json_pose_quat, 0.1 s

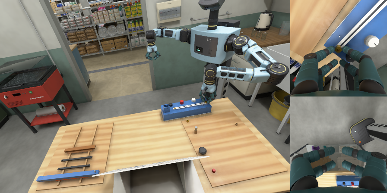R 362 -340 234, 0 0 -100, -87 50 0, 13, tips 19 -15 109, 19 14 109, -19 15 109, -19 -15 109. L 351 224 93, -1 0 -100, 22 -98 0, 17, tips 19 16 131, 19 -17 130, -19 -9 128, -19 10 128. Base. Camera 1083 678 770, -39 -70 -60, -81 57 -14
{"right": {"position": [0.362, -0.340, 0.234], "rotation": [0.000, -0.500, 0.866, 0.000], "gripper": 0.013, "thumb": [0.019, -0.015, 0.109], "index": [0.019, 0.014, 0.109], "middle": [-0.019, 0.015, 0.109], "ring": [-0.019, -0.015, 0.109]}, "left": {"position": [0.351, 0.224, 0.093], "rotation": [0.000, -0.994, -0.111, 0.004], "gripper": 0.017, "thumb": [0.019, 0.016, 0.131], "index": [0.019, -0.017, 0.130], "middle": [-0.019, -0.009, 0.128], "ring": [-0.019, 0.010, 0.128]}, "base": [0.000, 0.000, 0.000]}

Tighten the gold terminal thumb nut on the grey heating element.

{"right": {"position": [0.362, -0.340, 0.235], "gripper": 0.012, "thumb": [0.019, -0.014, 0.109], "middle": [-0.019, 0.014, 0.108], "ring": [-0.019, -0.014, 0.108]}, "left": {"position": [0.357, 0.213, 0.093], "rotation": [-0.001, -0.895, -0.446, 0.004], "gripper": 0.019, "thumb": [0.019, 0.016, 0.130], "middle": [-0.019, -0.013, 0.128], "ring": [-0.019, 0.013, 0.128]}}
